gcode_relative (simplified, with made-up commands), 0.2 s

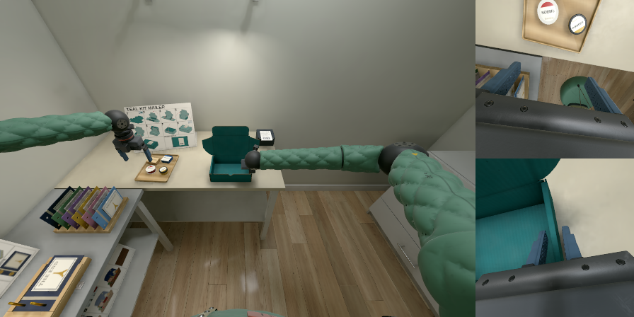R 815 -72 858, 58 0 -81, 0 -100 0, 26. L 741 492 992, 0 0 -100, -5 -100 0, 110. Base. Head 0 42. Camera 149 4 1540, 74 0 -68, 0 -100 0

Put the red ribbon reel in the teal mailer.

T1 G91 G1 X-6.9 Y-3.7 Z30.2
T2 G91 G1 X-0.7 Y-0.2 Z0.6
